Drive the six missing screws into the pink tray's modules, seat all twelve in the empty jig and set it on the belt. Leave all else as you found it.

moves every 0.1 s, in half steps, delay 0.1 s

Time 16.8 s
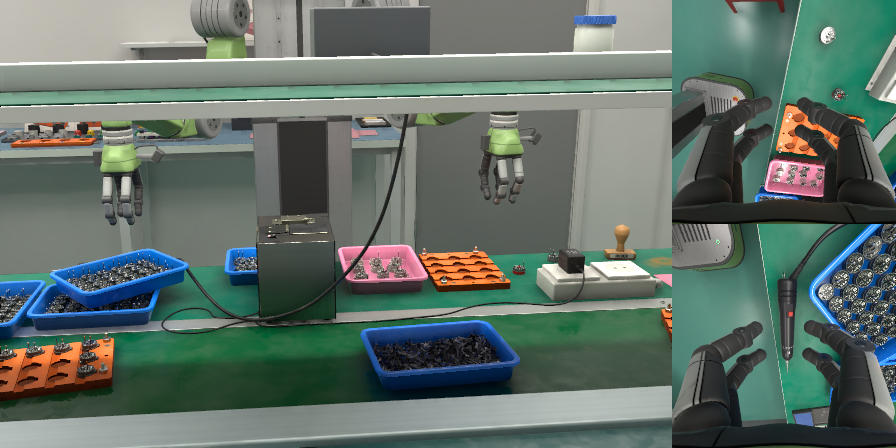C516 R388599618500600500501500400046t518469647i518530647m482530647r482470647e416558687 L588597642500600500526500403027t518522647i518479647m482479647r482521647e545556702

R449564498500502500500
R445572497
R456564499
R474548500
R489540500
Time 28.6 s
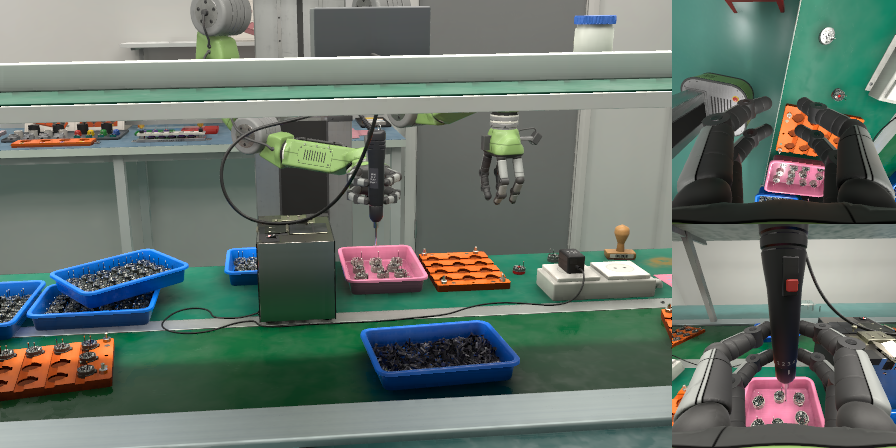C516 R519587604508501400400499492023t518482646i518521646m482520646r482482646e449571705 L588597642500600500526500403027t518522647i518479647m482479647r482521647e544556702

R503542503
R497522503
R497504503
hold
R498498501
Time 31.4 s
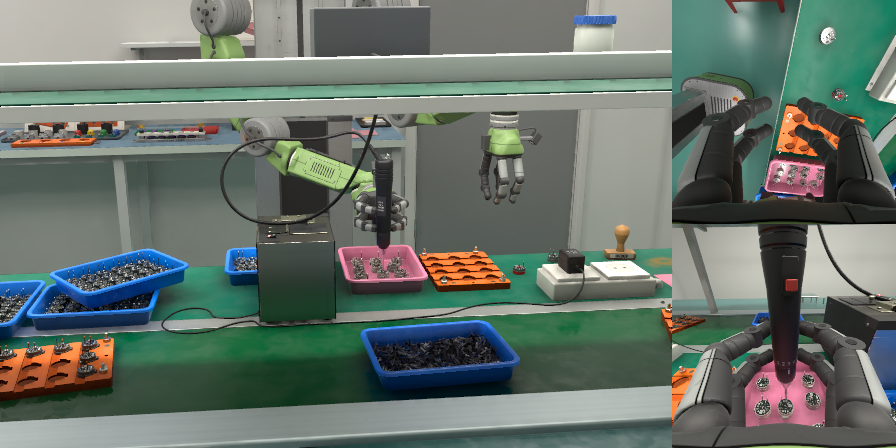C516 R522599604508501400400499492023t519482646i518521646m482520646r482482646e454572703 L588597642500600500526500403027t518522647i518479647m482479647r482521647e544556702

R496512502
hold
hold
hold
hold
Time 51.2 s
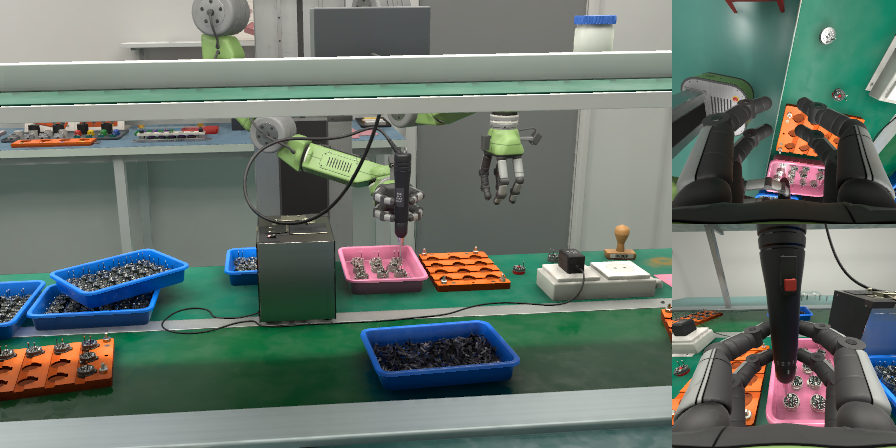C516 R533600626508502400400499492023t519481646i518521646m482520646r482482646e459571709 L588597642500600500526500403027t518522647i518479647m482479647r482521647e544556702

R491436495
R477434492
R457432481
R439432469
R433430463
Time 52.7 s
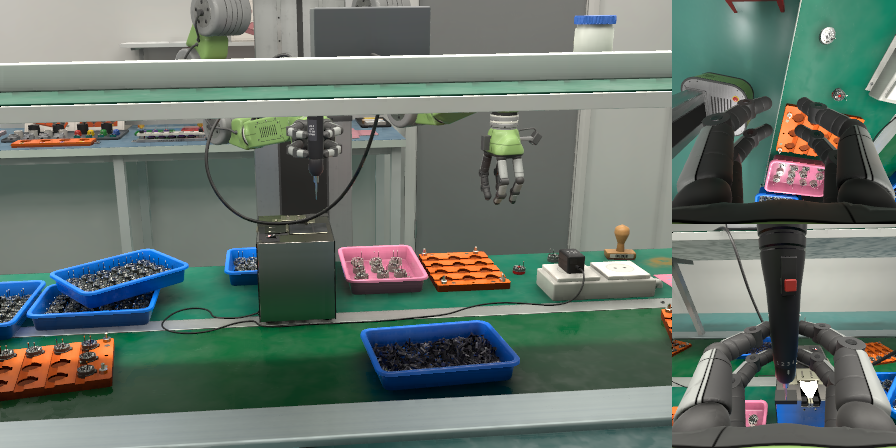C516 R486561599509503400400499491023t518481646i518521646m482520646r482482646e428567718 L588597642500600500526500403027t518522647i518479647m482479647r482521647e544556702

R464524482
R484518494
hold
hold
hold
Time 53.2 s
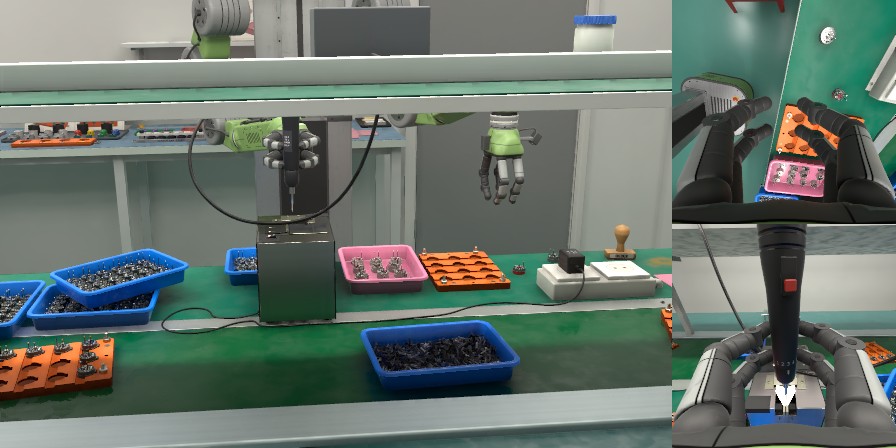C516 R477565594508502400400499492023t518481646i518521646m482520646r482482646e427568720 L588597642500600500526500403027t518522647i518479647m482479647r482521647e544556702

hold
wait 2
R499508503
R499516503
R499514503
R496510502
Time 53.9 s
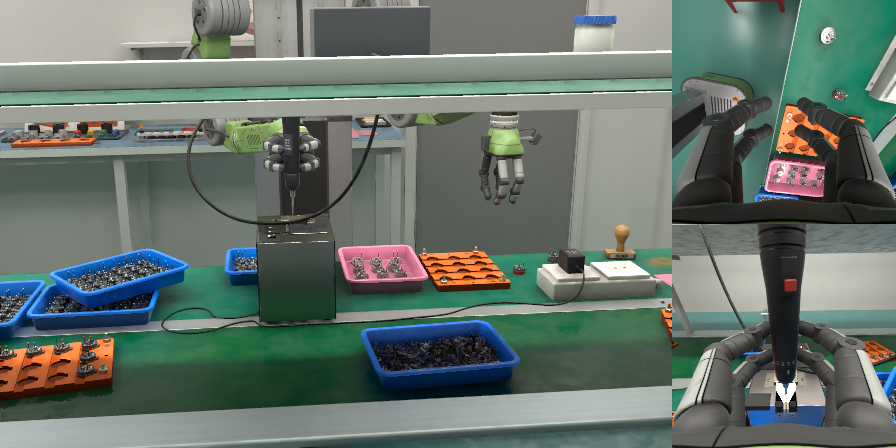C516 R477567594508502400400499492023t518481646i518521646m482520646r482482646e427568720 L588597642500600500526500403027t518522647i518479647m482479647r482521647e544556702

R497506503
R499506503
Rt500533483i501453468m501454470r501544471
R499498503
R497484503
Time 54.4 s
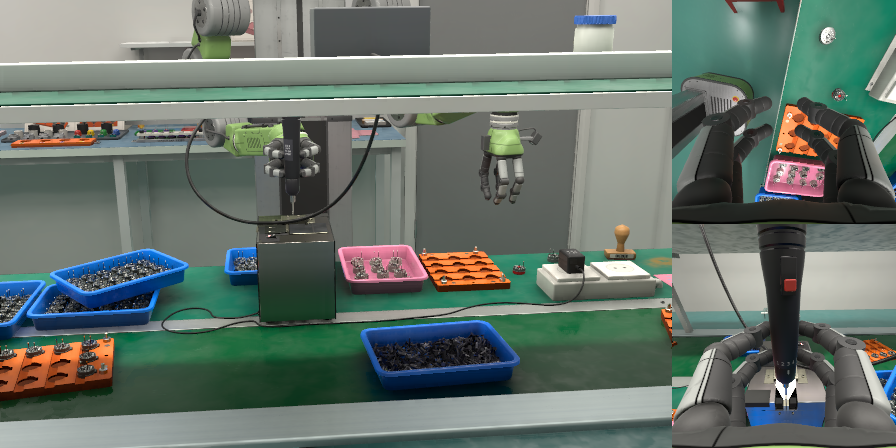C516 R478569594508502400400499492023t518481646i518521646m482520646r482482646e427569719 L588597642500600500526500403027t518522647i518479647m482479647r482521647e544556702

R496468502
R498460501
R499462503
R500476504
R499490503
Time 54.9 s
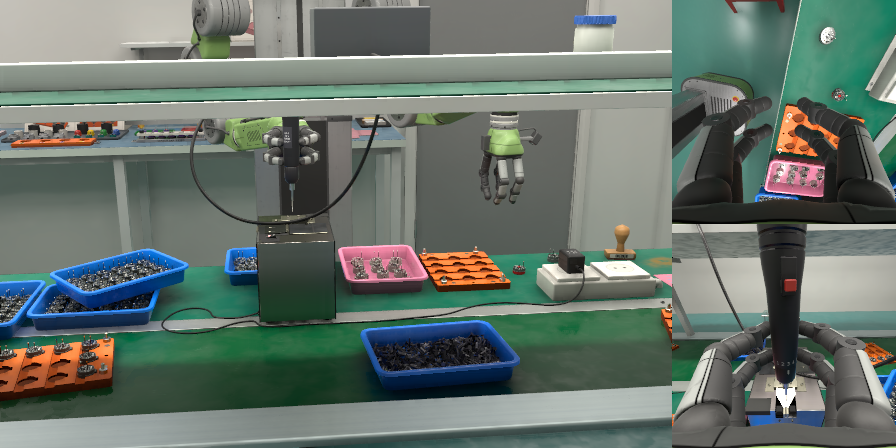C516 R477562594508502400400499492023t518481646i518521646m482520646r482482646e427567719 L588597642500600500526500403027t518522647i518479647m482479647r482521647e544556702

hold
hold
R523498508
R551496513
R575496518
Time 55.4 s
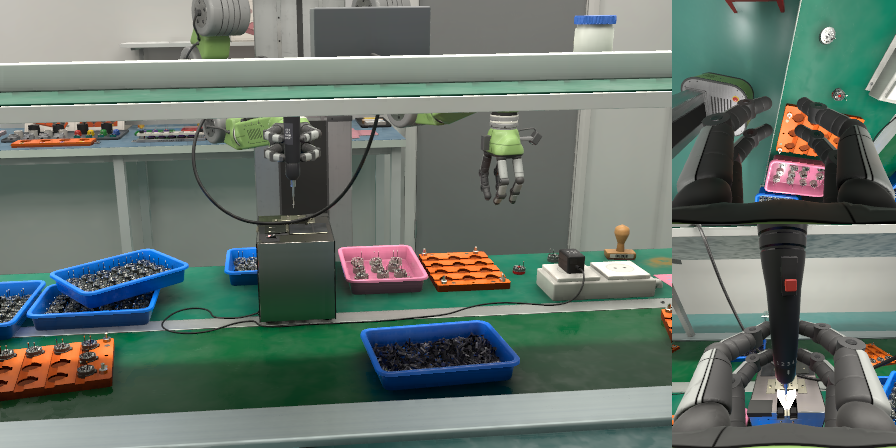C516 R479561595508502400400499492023t518481646i518521646m482520646r482482646e428567719 L588597642500600500526500403027t518522647i518479647m482479647r482521647e544556702

R589500521
R592516522
R585536521
R563560515
R541580511499498498500
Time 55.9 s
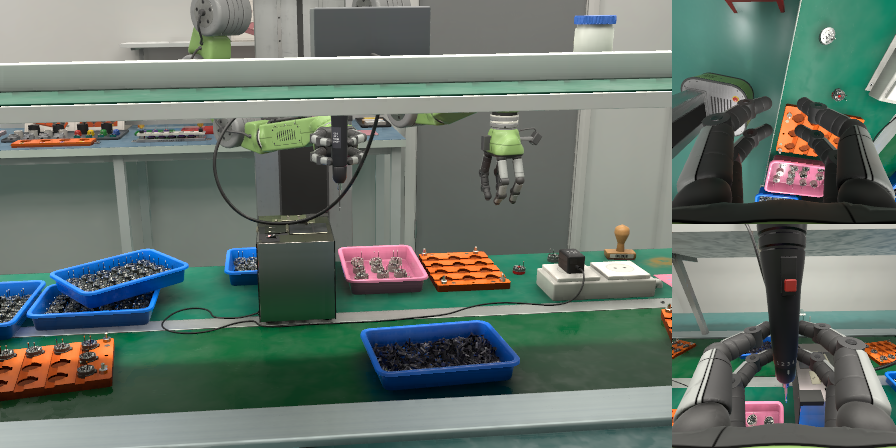C516 R503565600508502400400499492023t518481646i518521646m482520646r482482646e437568711 L588597642500600500526500403027t518522647i518479647m482479647r482521647e544556702

R531590511
R526588511
R520574507
R510560504
R503548503
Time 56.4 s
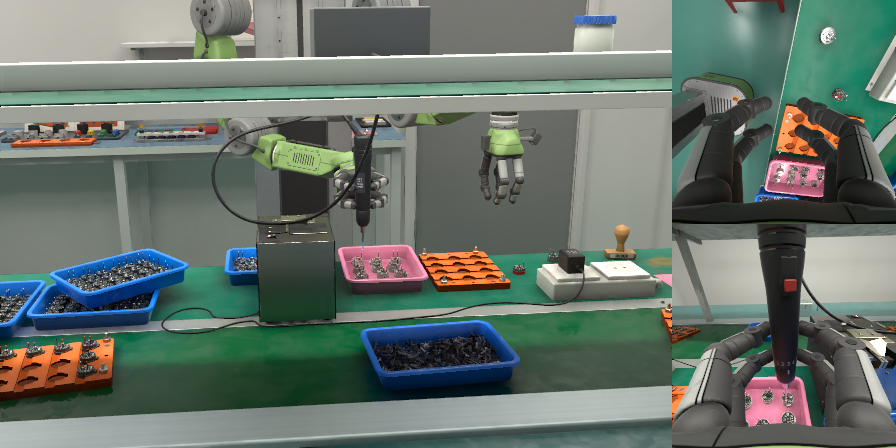C516 R512588602508501400400500492023t518481646i518521646m482520646r482482646e444573707 L588597642500600500526500403027t518522647i518479647m482479647r482521647e544556702

R499540503
R496522502
hold
hold
hold
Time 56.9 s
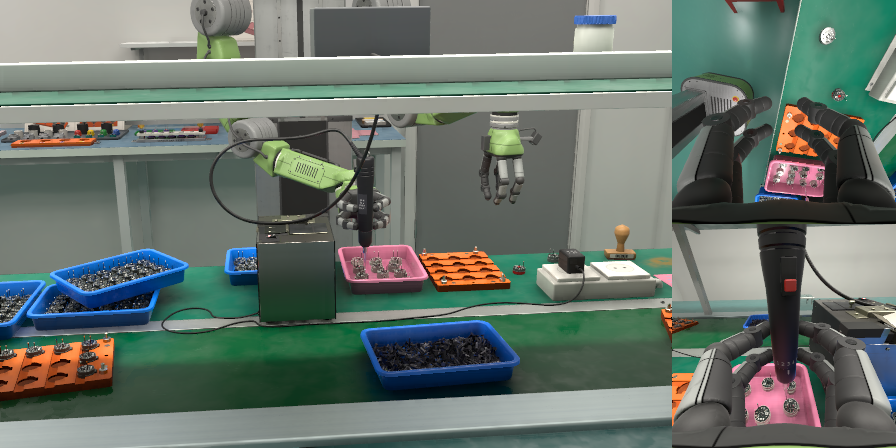C516 R513597602509501400400500491023t518481646i518521646m482520646r482482646e446574706 L588597642500600500526500403027t518522647i518479647m482479647r482521647e544556702

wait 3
R499498503
R500500504
hold
R499502503
R498502501
R496502502
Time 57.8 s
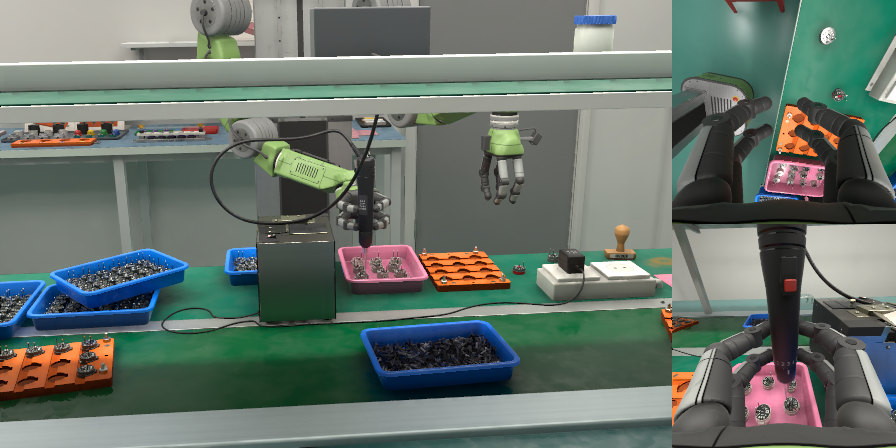C516 R513598602509502400400500491023t518481646i518521646m482520646r482482646e446574706 L588597642500600500526500403027t518522647i518479647m482479647r482521647e544556702

hold
hold
hold
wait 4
R499500503
R499502503
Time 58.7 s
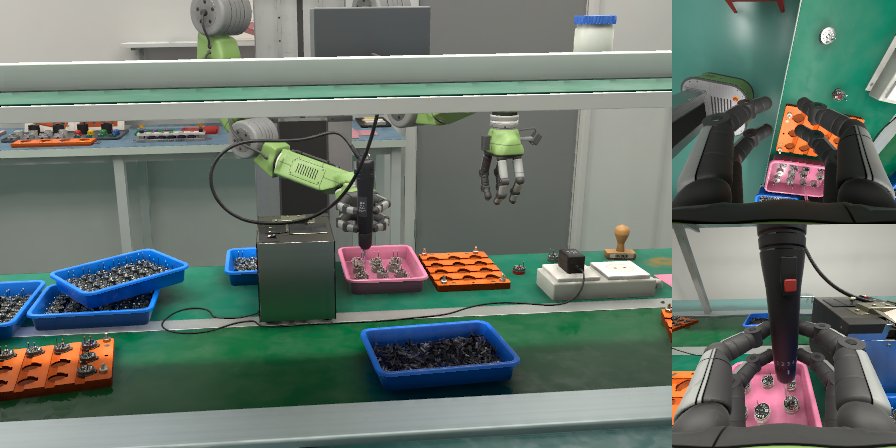C516 R513599602509502400400500491023t518481646i518521646m482520646r482482646e446574706 L588597642500600500526500403027t518522647i518479647m482479647r482521647e544556702

R499502503
R496504502
R496506502
R498508501
R498508501
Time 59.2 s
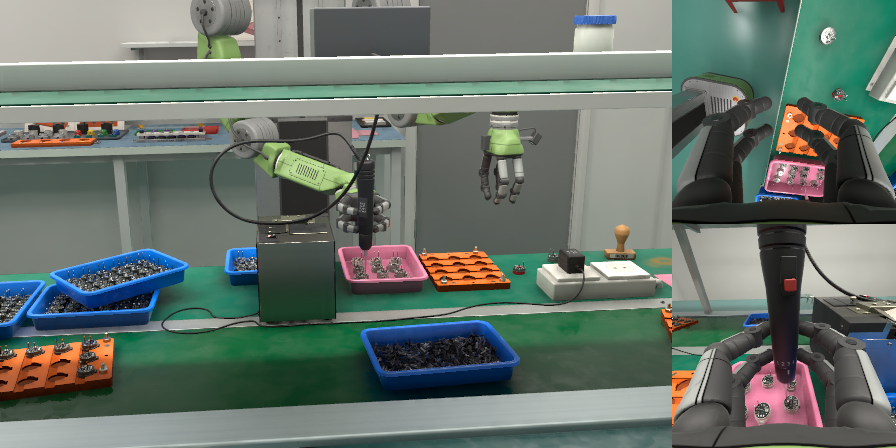C516 R513599602509501400400500491023t518481646i518521646m482520646r482482646e447574705 L588597642500600500526500403027t518522647i518479647m482479647r482521647e544556702

R496510502
R494510502
R494512502
hold
hold
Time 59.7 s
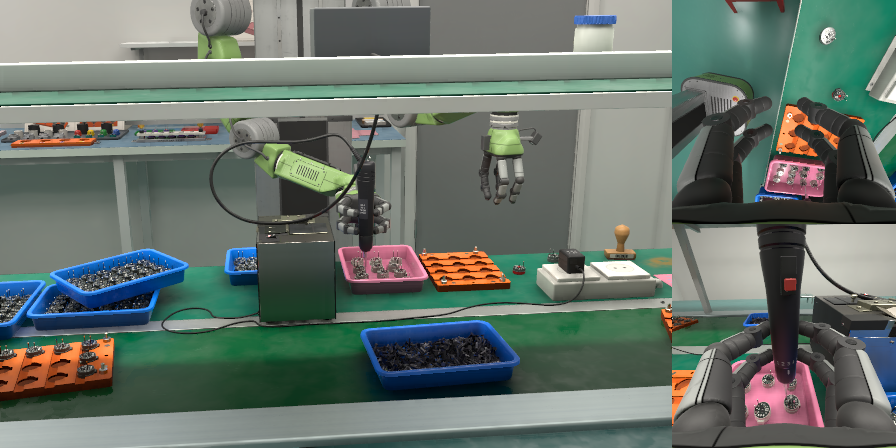C516 R513600602509501400400500491023t518481646i518521646m482520646r482482646e447574705 L588597642500600500526500403027t518522647i518479647m482479647r482521647e544556702

hold
hold
R497506503
hold
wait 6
R496480502
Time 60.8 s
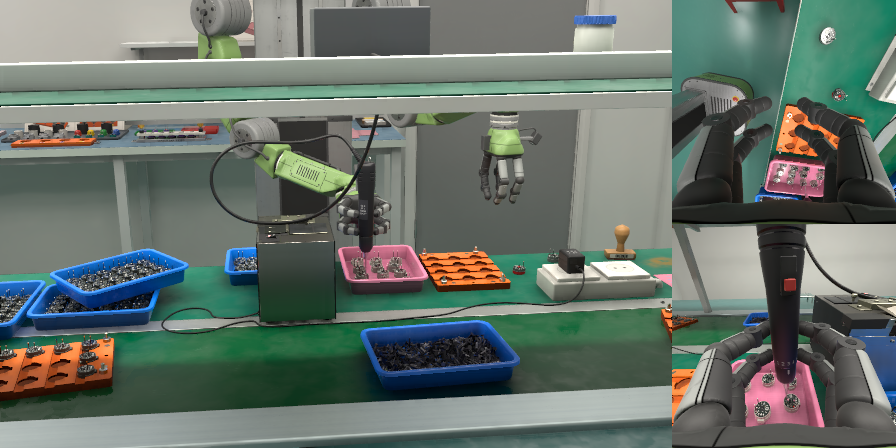C516 R513600602509501400400500491023t518481646i518521646m482520646r482482646e447574705 L588597642500600500526500403027t518522647i518479647m482479647r482521647e544556702

R496454502
R496430500
R487422501
R478408499
R468398496
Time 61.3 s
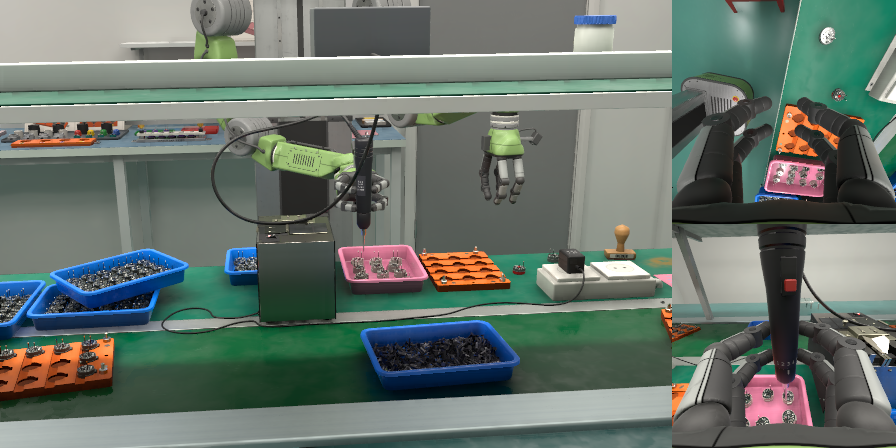C516 R511586602509502400400499491023t518481646i518521646m482520646r482482646e444572707 L588597642500600500526500403027t518522647i518479647m482479647r482521647e544556702

R460396493
R453404492
R432426487
R411454483
R399476482
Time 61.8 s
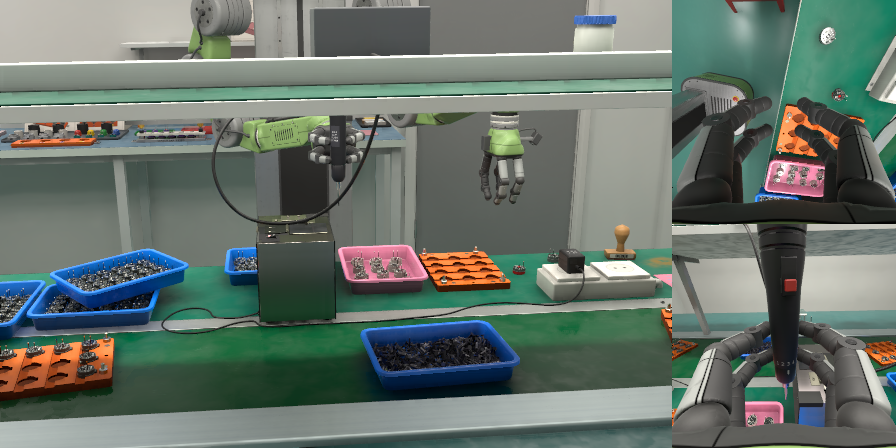C516 R497562598509502400400500491023t518481646i518521646m482520646r482482646e435568712 L588597642500600500526500403027t518522647i518479647m482479647r482521647e544556702

R400492484
R424512489
R456524493
R480520498
hold
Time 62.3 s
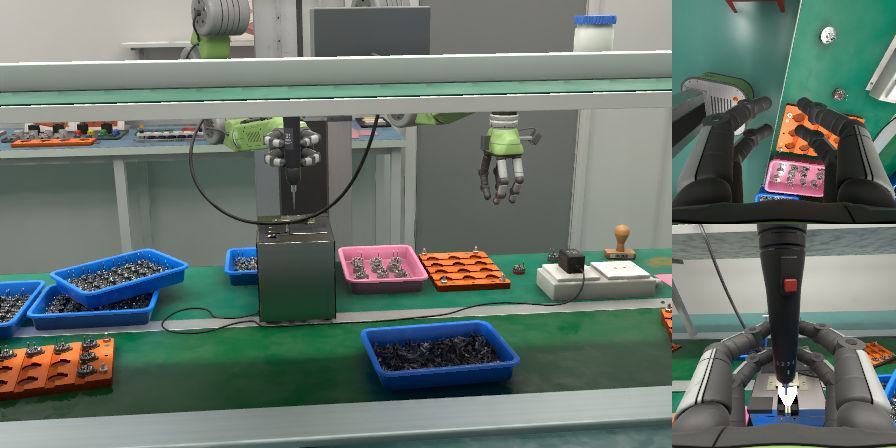C516 R477564594509502400400500491023t518481646i518521646m482520646r482482646e427568719 L588597642500600500526500403027t518522647i518479647m482479647r482521647e544556702

hold
hold
hold
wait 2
R498508501
R498516501501500502500
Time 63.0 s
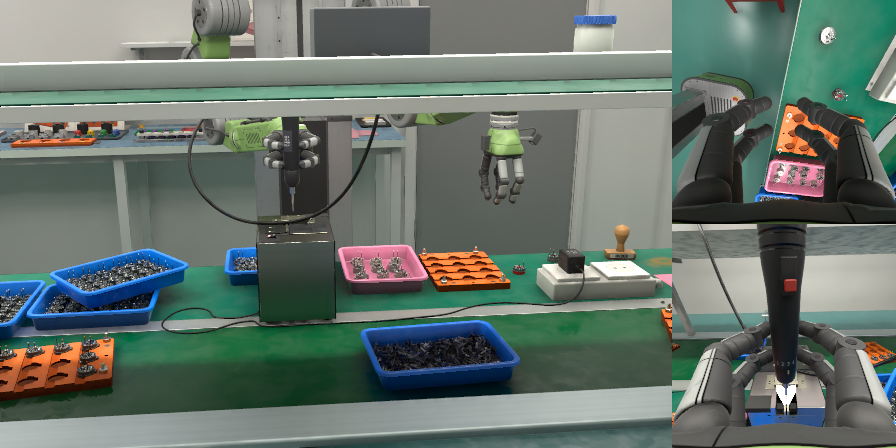C516 R477565595509502400400500491023t518481646i518521646m482520646r482482646e427568720 L588597642500600500526500403027t518522647i518479647m482479647r482521647e544556702

R499514503
R499508503
R499506503
R498504501
R499502503
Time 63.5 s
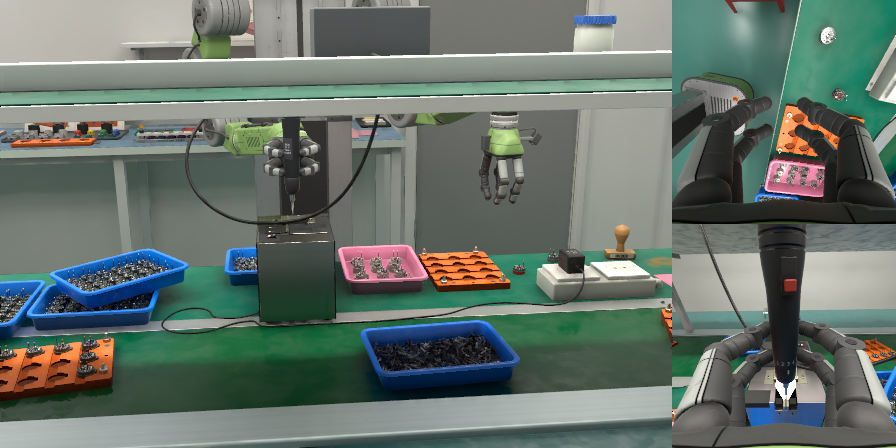C516 R477568594509502400400499491023t518481646i518521646m482520646r482482646e427569720 L588597642500600500526500403027t518522647i518479647m482479647r482521647e544556702

R499498503
R499484503
R497468503
R497460503
R498462501
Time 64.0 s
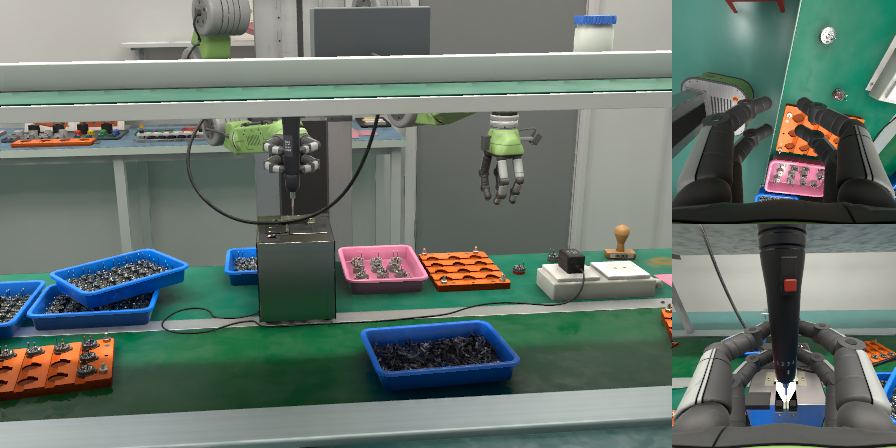C516 R477566594509502400400499491023t518481646i518521646m482520646r482482646e427568720 L588597642500600500526500403027t518522647i518479647m482479647r482521647e544556702

R498476501
R499490503
hold
hold
R516496517
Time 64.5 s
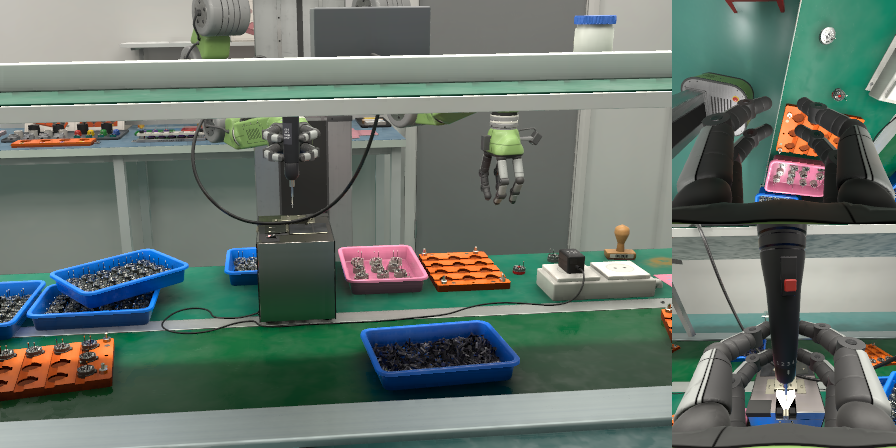C516 R477561594509502400400499491023t518481646i518521646m482520646r482482646e427566719 L588597642500600500526500403027t518522647i518479647m482479647r482521647e544556702

R535496537
R553498554
R565498562
R571498566
R571504566
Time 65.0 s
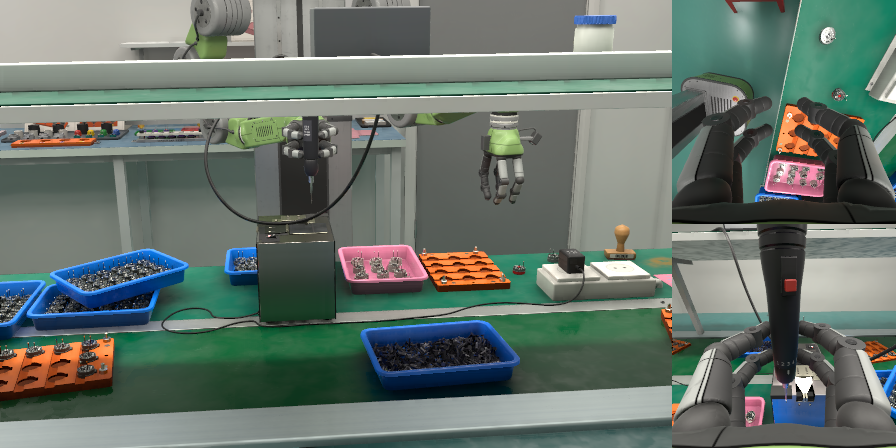C516 R488561605508502400400499492023t518481646i518521646m482520646r482482646e427567719 L588597642500600500526500403027t518522647i518479647m482479647r482521647e544556702

R564524560
R557546552
R544568542
R534580534
R527584528
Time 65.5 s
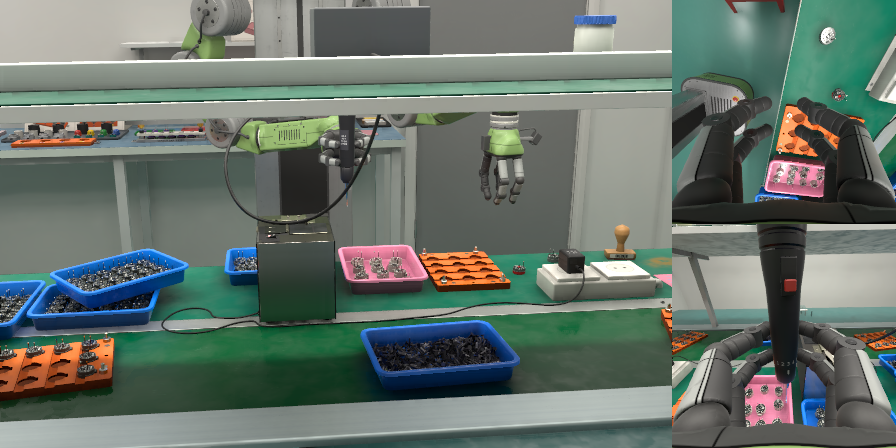C516 R505571620508502400400499492023t518481646i518521646m482520646r482482646e431570716 L588597642500600500526500403027t518522647i518479647m482479647r482521647e544556702

R523582525
R517570519
R509556511
R502546506
R499538503
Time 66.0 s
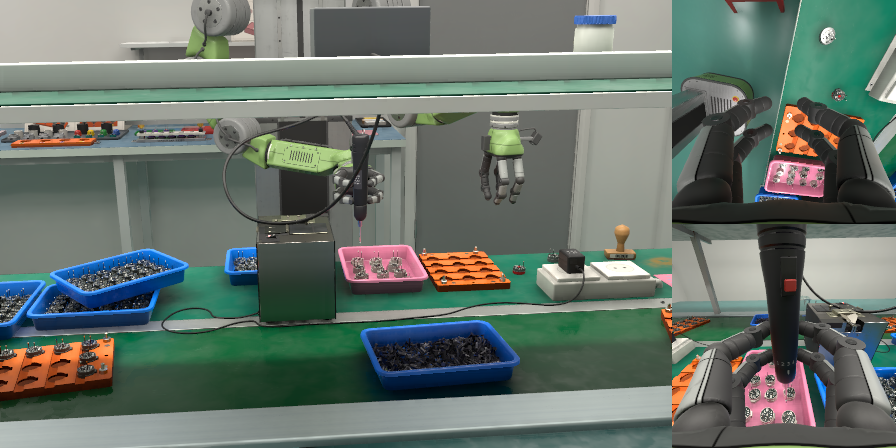C516 R511592625508502400400499492023t518481646i518521646m482520646r482482646e436573715 L588597642500600500526500403027t518522647i518479647m482479647r482521647e544556702

R497522503
hold
hold
hold
hold
hold
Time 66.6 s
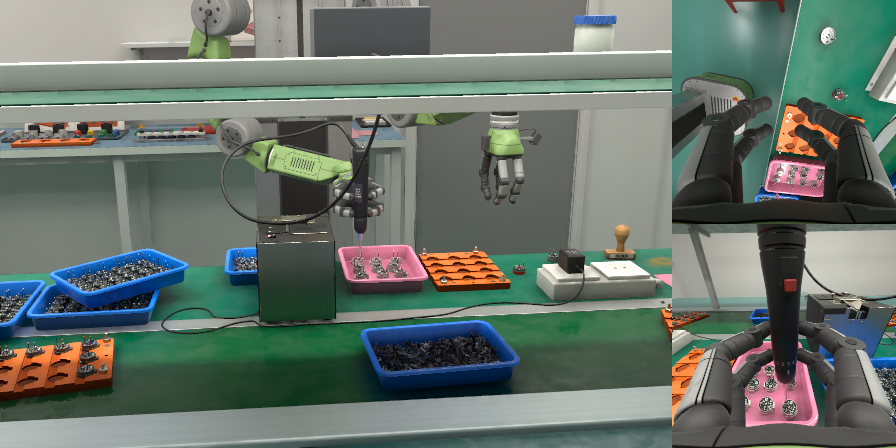C516 R511597625509502400400499491023t518481646i518521646m482520646r482482646e437574714 L588597642500600500526500403027t518522647i518479647m482479647r482521647e544556702

hold
R498498501
R499500503
R499500503
R499502503
R498502501
R498502501
